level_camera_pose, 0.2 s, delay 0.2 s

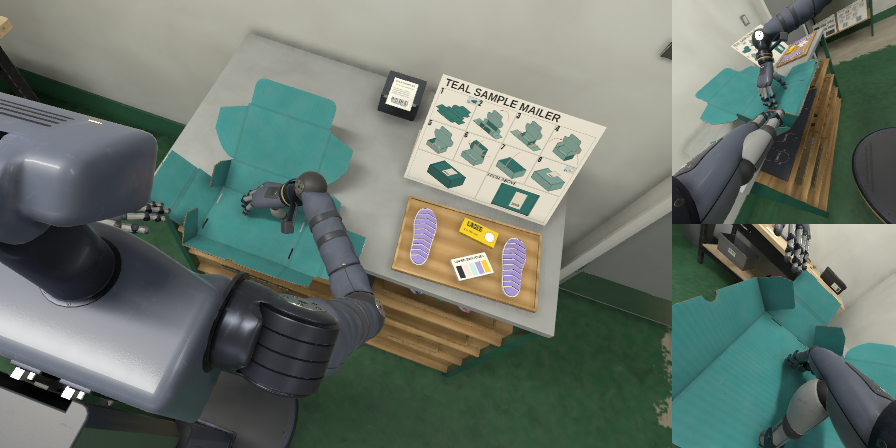R -85 1021 542, -2 100 2, -95 -2 30, 96, tips 15 -10 122, 21 106 124, 4 107 125, -13 107 122, -28 104 102. L -402 956 447, 13 99 -5, -92 10 -38, 29, tips 55 -104 74, 27 -143 97, 5 -153 102, -18 -142 101, -39 -120 88. Base. Camera 1856, 8 88 46, 100 -10 0
R479755385498600502405498530096t500500500i500500500m500500500r500500500l500500500 L400739362513599495408510462029t500500500i500500500m500500500r500500500l500500500 B500500500

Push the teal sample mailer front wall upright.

R479758385499600500404499529087t500502500m501492503r500499500 L427736365512599502419511443029m499500500r500497496l499498496
